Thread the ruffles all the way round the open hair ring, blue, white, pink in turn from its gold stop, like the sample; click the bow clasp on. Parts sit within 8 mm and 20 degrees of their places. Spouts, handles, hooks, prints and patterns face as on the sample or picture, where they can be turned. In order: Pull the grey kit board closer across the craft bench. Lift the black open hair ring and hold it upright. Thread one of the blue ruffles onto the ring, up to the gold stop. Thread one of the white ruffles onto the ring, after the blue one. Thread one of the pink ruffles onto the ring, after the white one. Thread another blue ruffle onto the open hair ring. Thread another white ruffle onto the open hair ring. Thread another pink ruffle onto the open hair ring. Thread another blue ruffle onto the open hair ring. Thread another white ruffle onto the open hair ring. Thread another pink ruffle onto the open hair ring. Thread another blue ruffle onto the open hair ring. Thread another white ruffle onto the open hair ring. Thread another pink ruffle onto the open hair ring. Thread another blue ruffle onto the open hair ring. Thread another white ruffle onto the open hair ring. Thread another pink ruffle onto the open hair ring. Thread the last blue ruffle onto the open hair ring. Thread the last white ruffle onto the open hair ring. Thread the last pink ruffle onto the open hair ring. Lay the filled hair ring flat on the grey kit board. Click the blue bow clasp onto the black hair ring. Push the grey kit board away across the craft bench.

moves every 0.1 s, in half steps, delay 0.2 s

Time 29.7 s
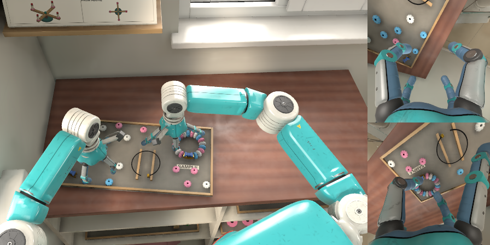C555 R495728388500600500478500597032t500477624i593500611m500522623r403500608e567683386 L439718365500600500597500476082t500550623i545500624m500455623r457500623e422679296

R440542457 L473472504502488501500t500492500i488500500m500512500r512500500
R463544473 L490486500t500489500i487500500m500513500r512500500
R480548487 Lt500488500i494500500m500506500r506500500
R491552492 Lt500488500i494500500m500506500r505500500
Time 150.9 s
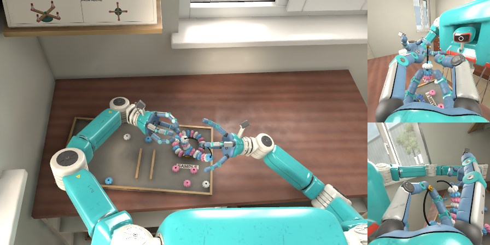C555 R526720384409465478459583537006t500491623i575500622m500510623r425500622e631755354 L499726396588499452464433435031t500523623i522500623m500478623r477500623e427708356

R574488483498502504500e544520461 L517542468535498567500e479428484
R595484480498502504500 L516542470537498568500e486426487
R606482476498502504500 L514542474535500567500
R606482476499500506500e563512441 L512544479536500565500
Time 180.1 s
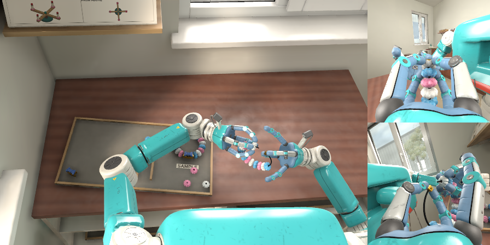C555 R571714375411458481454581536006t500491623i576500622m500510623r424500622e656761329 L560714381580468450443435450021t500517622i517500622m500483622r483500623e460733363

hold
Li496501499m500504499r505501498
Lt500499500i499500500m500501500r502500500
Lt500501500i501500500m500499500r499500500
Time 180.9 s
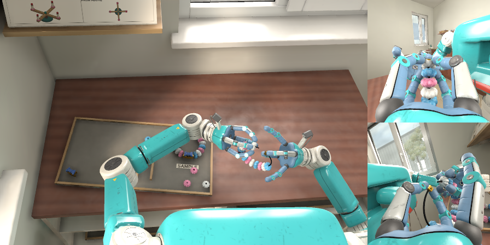C555 R571714375411458481454581536006t500491623i576500622m500510623r424500622e656761329 L559714381580468450443435450026t500520622i519500623m500481623r481500623e460734363

L503482497505500509500t500503500m500496500
L502466496511498518500t500502501i503500500r497500500
L478456510515496529500e456416524
L451456524518494542500t500501501i501500500r501500500
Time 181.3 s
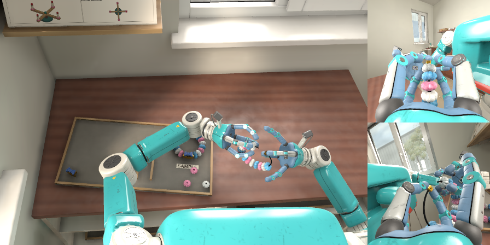C555 R571714375411458481454581536006t500491623i576500622m500510623r424500622e656761329 L560711381583476449448433447034t500524622i523500623m500476623r476500623e458729365

L430478527519490553500t500497499i494500498m500506498r507500498
L418510519520486562500t500495498i492500498m500509497r510500497
L419542498519484564500i492500498m500508498
L427560477519484564500t500502501i503500502m500497502r496500502
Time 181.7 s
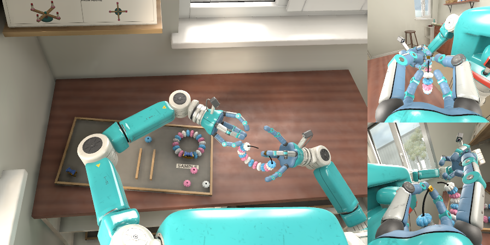C555 R571714375411458481454581536006t500491623i576500622m500510623r424500622e656761329 L546708386588515454479427435029t500522622i520500622m500479621r481500622e442705366

L433568464520486567500r494500502
L432570462520486567500m500495502e463406465
L432572462520484567500
L434572463520484567500i501500500
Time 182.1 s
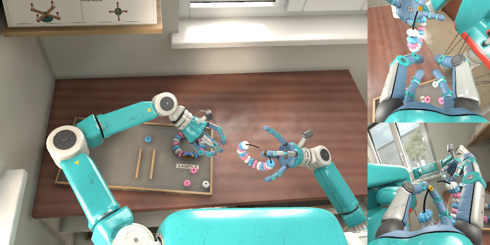C555 R571714375411458481454581536006t500491623i576500622m500510623r424500622e656761328 L533722381576556467516435425032t500523623i522500623m500478623r479500623e432691361

L443572467520484567500
L454574472518484566500
L469574481518484566500
L481572489520486562500e597460547
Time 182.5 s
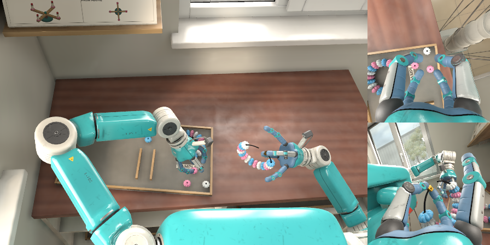C555 R571714375411458481454581536006t500491623i576500622m500510623r424500622e656761329 L518739374542589485551463422033t500523623i523500623m500477623r477500623e430673356

L494556495517488550500
L499536497512490532500
L499516497506494516500
hold
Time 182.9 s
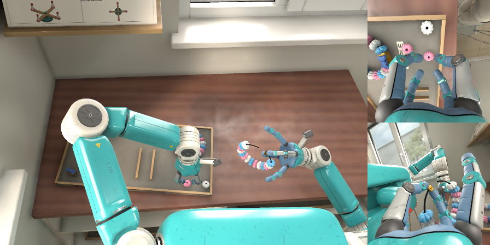C555 R571714375411458481454581536006t500491623i576500622m500510623r424500622e656761329 L514754372502600500567499425033t500524623i523500623m500477623r477500623e450665365

L500498500
hold
L501500498
L499510497
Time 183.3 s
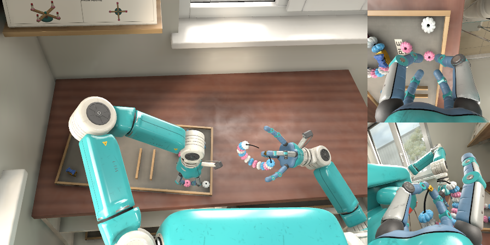C555 R571714375411458481454581536006t500491623i576500622m500510623r424500622e656761329 L514755372500600501567501426033t500524623i523500623m500477623r477500623e451665366

L499522497
L499530497
L499534497
L498532499
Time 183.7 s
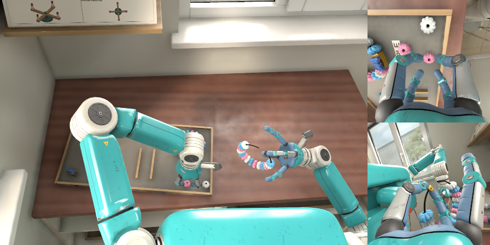C555 R571714375411458481454581536006t500491623i576500622m500510623r424500622e656761329 L514760372500600501567501426033t500524623i523500623m500477623r477500623e452668367

L498524499t500496500i495500500m500504500r504500500
L501514498t500495500m500505500r505500500
L501504498t500495500i494500500m500505500r505500500
Lt500495500m500505500r505500500
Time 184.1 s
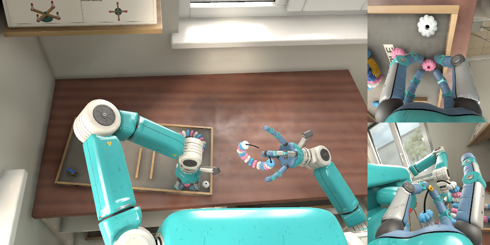C555 R571714375411458481454581536006t500491623i576500622m500510623r424500622e656761329 L513765372500600500567500426030t500522623i521500623m500478623r479500623e453671368

Lt500496499i494500498m500506498r505500498
Lt500494497i492500496m500508496r508500496
L497498501500500500500
L497480501497502492500m500506497
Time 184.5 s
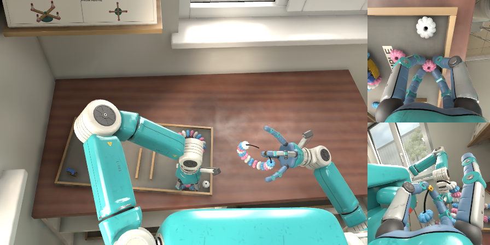C555 R571714375411458481454581536006t500491623i576500622m500510623r424500622e656761329 L514765371500600500567500426022t500519623i517500623m500483623r482500623e453672369

L500456500494506480500
L512422503489510462500
L524398511484514449500
L544392520483516441500
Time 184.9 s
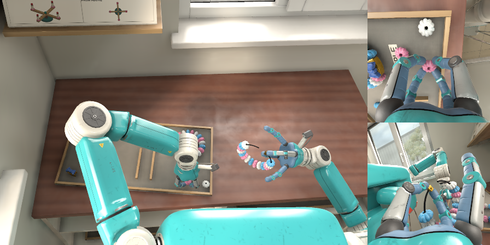C555 R571714375411458481454581536006t500491623i576500622m500510623r424500622e656761329 L514759372511599497564491424020t500517622i516500623m500484622r483500622e447671366

L559396525482516439500e466526484
L566400528481516441500e482542501
L566400528483516441500e497552512
L567402527484516440500e509558519
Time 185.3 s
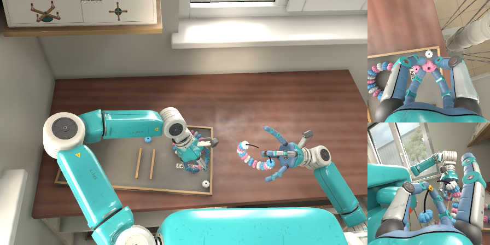C555 R571714375411458481454581536006t500491623i576500622m500510623r424500622e656761329 L525736377550585481544456422020t500517622i516500623m500484622r483500622e434673359

L569402527482516439500
L570404526482518439500
L573410518482518439500
L587436494480516438500
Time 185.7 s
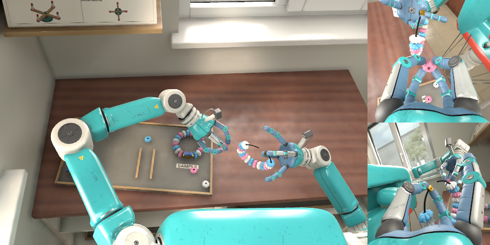C555 R571714375411458481454581536006t500491623i576500622m500510623r424500622e656762329 L542712384580547463505433426020t500517622i516500623m500484622r483500622e438689365

L594466473482516439500
L582496465486512449500e567600513
L559518468490508465500e552580502
L535530477493506481500
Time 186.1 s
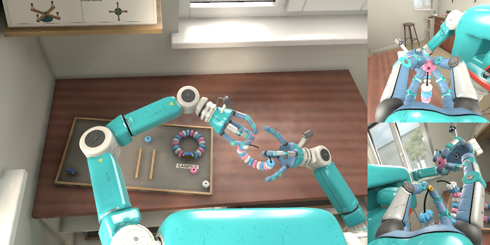C555 R571714375411458481454581536006t500491623i576500622m500510623r424500622e656761329 L560703380586505450467430437020t500517622i516500623m500484622r483500622e452709370

L517532488
L507518494500500500500
L503506495
hold
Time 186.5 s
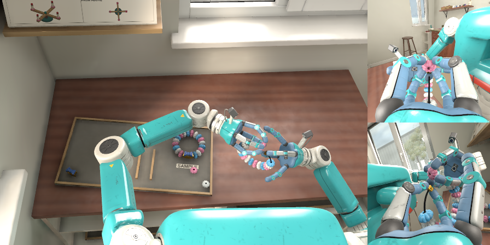C555 R571714375411458481454581536006t500491623i576500622m500510623r424500622e656761329 L565708377585496448460431440020t500517622i516500623m500484622r483500622e457717370

hold
L498506499501500503500
L497512501503500503500
L499514502503500503500
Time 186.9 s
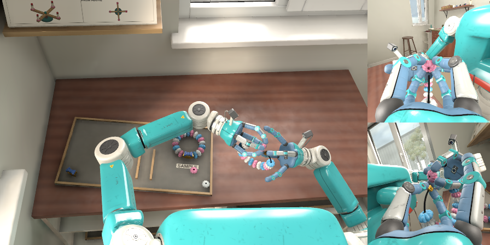C555 R571714375411458481454581536006t500491623i576500622m500510623r424500622e656761329 L565709377585497448460431440020t500517622i516500623m500484622r483500622e457717370

L500510500503500503500
L498504499
L496500500
L496500500t500497499i493499497r507499497
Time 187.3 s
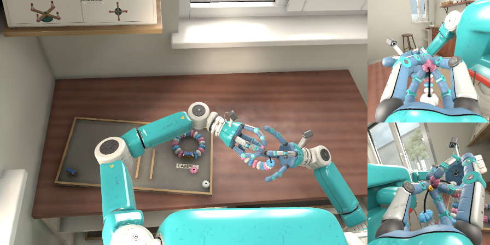C555 R571714375411458481454581536006t500491623i576500622m500510623r424500622e656761329 L565712378585499448462431438020t500517622i516500623m500484622r483500622e457717370

L495498502498500499500i493499497r507499497
L491498505497500497500i493499497r507499497
L489498506495500491500i493499497r506499498
L489500506491500485500i493499497r506499498
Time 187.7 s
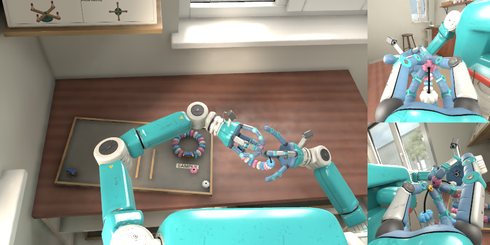C555 R571714375411458481454581536006t500491623i576500622m500510623r424500622e656761329 L564712378585499448462431439021t500518623i516500623m500484622r483500622e456718369

L489502504489500482500i493499497r507499497
L489504504488500479500i493499497r507499497
L489504506487500476500i493499497r507499497
L491504505490500480500i493499497r507499497
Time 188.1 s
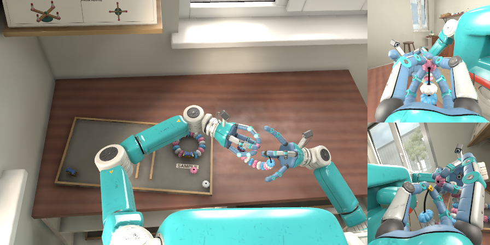C555 R571714375411458481454581536006t500491623i576500622m500510623r424500622e656761329 L561713380584483449452432444021t500518623i516500623m500484622r483500622e457727366

L492502503491500485500i493499497r507499497
Li493499497r507499497
Li493499497r507499497
Li493499497r507499497
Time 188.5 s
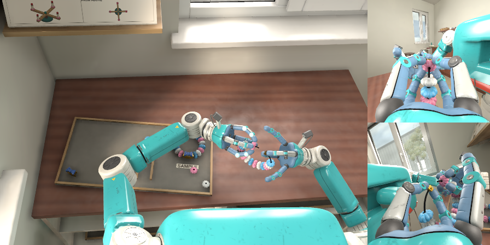C555 R571714375411458481454581536006t500491623i576500622m500510623r424500622e656761329 L559714381582470450445434449021t500518623i516500623m500484622r483500622e459733364

Li493499497r507499497
Lt500497499i495499498m500505498r505499498
Lt500499499i498500499m500502499r502500499
Lt500501500i501500500m500499500r499500500
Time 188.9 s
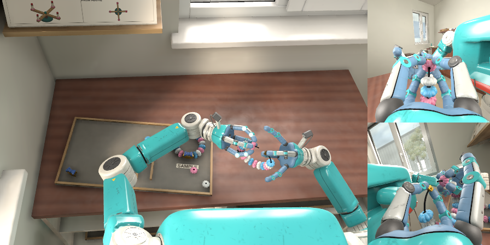C555 R571714375411458481454581536006t500491623i576500622m500510623r424500622e656761329 L559713381582470450445434449021t500518623i516500623m500484622r483500622e459733363

L498498499t500502500i502500500m500498500r498500500
Lt500503500i503500500m500497500r497500500
Lt500505500i504500500m500496500r496500500
L501494498501500503500i506500500m500495500r495500500
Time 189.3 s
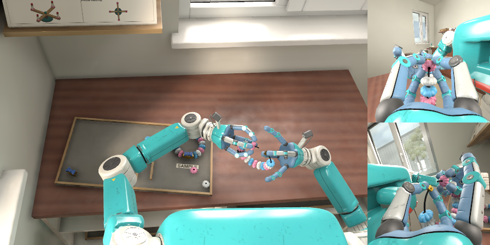C555 R571714375411458481454581536006t500491623i576500622m500510623r424500622e656761329 L559714381582470450445434449025t500520623i519500623m500482623r481500623e459733363

L504482495505500509500m500495500
L502466496511500518500
L474456512518500528500t500501500e462414524
L441456532523500537500t500500501i499500500e450390523
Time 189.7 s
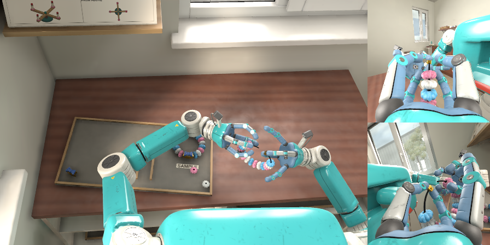C555 R571714375411458481454581536006t500491623i576500622m500510623r424500622e656761329 L559710381583478449450433446034t500524623i524500623m500477623r476500623e457728366

L414480544526500543500t500496499i494500499m500505499r505500499e441396508
L399512548527498546500t500499500i499500500m500501500r501500500e444412496
L392534547528498548500t500497499i496500499m500504499r504500499
L395544542528500548500t500501501i502500501m500499501r499500501
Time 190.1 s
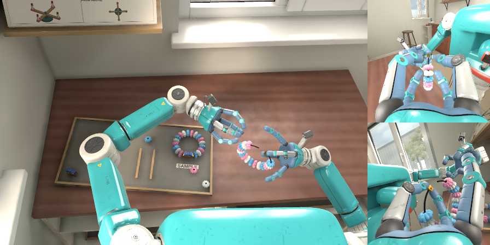C555 R571714375411458481454581536006t500491623i576500622m500510623r424500622e656761329 L543708390585514449471432433031t500522623i521500622m500478622r478500622e445707368

L396550538528500548500
L396552538528500548500r498500501
L396552538530500549500e474454484
L396552538530498549500e478456485
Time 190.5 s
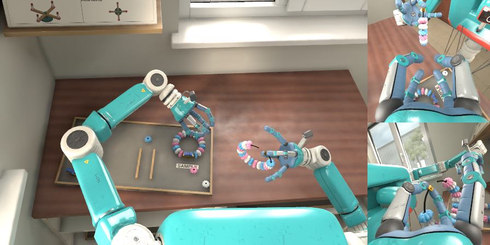C555 R571714375411458481454581536006t500491623i576500622m500510623r424500622e656761329 L523718398575548455492439421032t500523623i522500623m500478623r478500623e439698365

L398550539528498548500e484464488
L399552537527500550500
L399556537529500551500
L406558536531498552500
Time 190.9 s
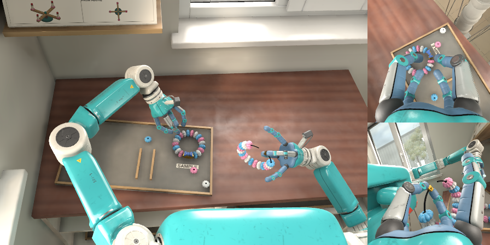C555 R571714375411458481454581536006t500491623i576500622m500510623r424500622e656761329 L497733408548583472514461409032t500523624i523500623m500477623r477500623e433688361

L423568528531498552500
L445572519528500548500
L468562512524500540500
L487546505518500528500
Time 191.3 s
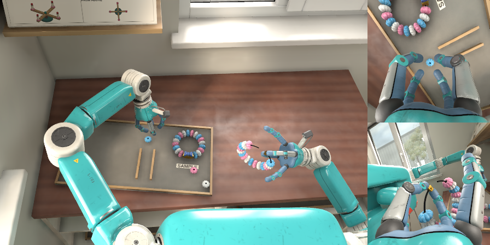C555 R571714375411458481454581536006t500491623i576500622m500510623r424500622e656761329 L480746414517598490523486404032t500523624i523500623m500477623r477500623e431686360

L496524500511500514500
hold
hold
hold
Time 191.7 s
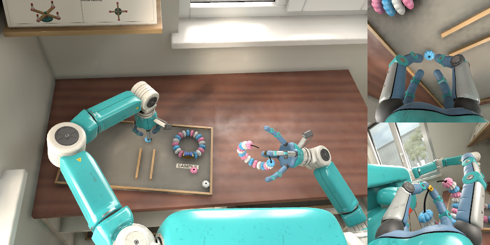C555 R571714375411458481454581536006t500491623i576500622m500510623r424500622e656761329 L476755416500600501524501403032t500523624i523500623m500477623r477500623e432687360

L501510498
L501524498
L499532497499500502500
L501534498
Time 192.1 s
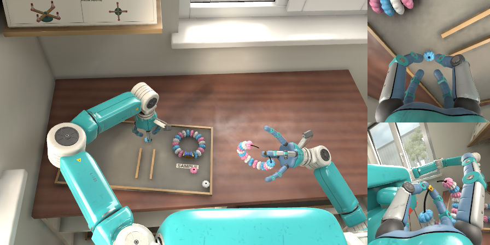C555 R571714375411458481454581536006t500491623i576500622m500510623r424500622e656761329 L476758416500600501524501403032t500523624i523500623m500477623r477500623e432688360

L501530498
L498524499t500495500i496500500m500504500r504500500e505510504
L498514499t500494500i495500500m500505500r505500500e502502501
L501504498t500494500i495500500m500505500r505500500
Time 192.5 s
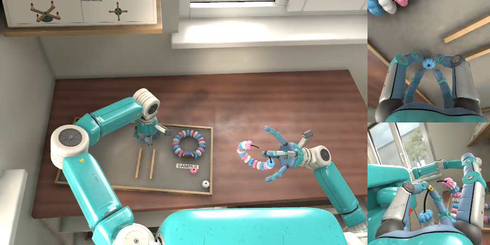C555 R571714375411458481454581536006t500491623i576500622m500510623r424500622e656761329 L476764416499600500524501403032t500523624i523500623m500477623r477500623e433691361

L501500498t500498499i498500499m500501499r501500499
Lt500494497i493500497m500506497r506500497
Lt500493497i492500497m500508497r508500497
L500496500499500497500
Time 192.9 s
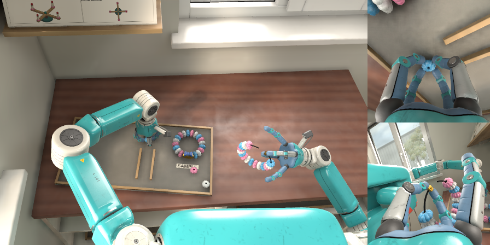C555 R571714375411458481454581536006t500491623i576500622m500510623r424500622e656761329 L476766415499600500524500403024t500518624i518500623m500481623r481500623e433691361

L500478500497500492500
L503454497491500485500
L520424490484500473500
L540408481479502464500
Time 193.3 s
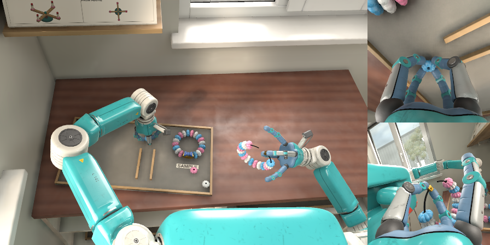C555 R571714375411458481454581536006t500491623i576500622m500510623r424500622e656761329 L477763416503600498524497403021t500517623i517500623m500483623r483500623e432691361

L565412473477502459500
L587422465475502458500
L595430462475502460500
L595430460475502460500
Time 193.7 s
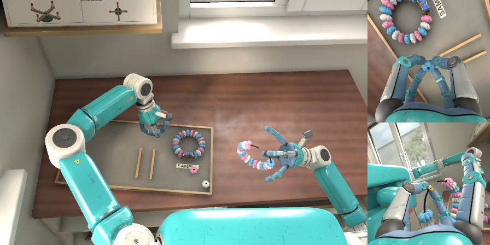C555 R571714375411458481454581536006t500491623i576500622m500510623r424500622e656761329 L491743410533592481519473405021t500517623i517500623m500483623r483500623e432688361

L595430460475500458500e516506512
L595432460475500458500
L595430460475502458500
L594434460477502459500
